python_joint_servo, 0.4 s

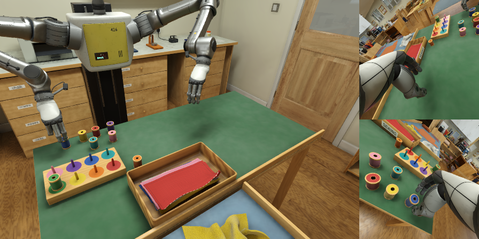R joints 87 90 -109 133 -141 48 -94, 464 -333 825, 0 0 -100, 100 0 0, 44, tips 14 20 134, 26 81 136, 7 81 136, -11 43 71. L joints 110 71 -122 118 92 -19 15, 628 216 937, 0 0 -100, -64 77 0, 50, tips 13 -18 134, 25 -84 135, 7 -83 135, -11 -84 131. Torso joints 644. Base. Camera 1289 -303 1360, -69 47 -55, 54 84 4
right.servo_j([1.514, 1.572, -1.902, 2.327, -2.469, 0.841, -1.634])
right.gripper.move(0.044)
right.move_thumb(0.014, 0.020, 0.134)
right.move_index(0.026, 0.081, 0.136)
right.move_middle(0.007, 0.081, 0.136)
right.move_ring(-0.011, 0.043, 0.071)
left.servo_j([1.918, 1.242, -2.137, 2.061, 1.609, -0.334, 0.256])
left.gripper.move(0.050)
left.move_thumb(0.013, -0.018, 0.134)
left.move_index(0.025, -0.084, 0.135)
left.move_middle(0.007, -0.083, 0.135)
left.move_ring(-0.011, -0.084, 0.131)
torso.move(0.644)
base.move(0.000, 0.000, 0.000)

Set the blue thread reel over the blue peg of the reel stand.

right.servo_j([1.472, 1.538, -1.893, 2.315, -2.523, 0.853, -1.593])
right.move_index(0.026, 0.080, 0.136)
right.move_ring(-0.010, 0.043, 0.071)
left.move_middle(0.007, -0.084, 0.135)
left.move_ring(-0.011, -0.085, 0.132)
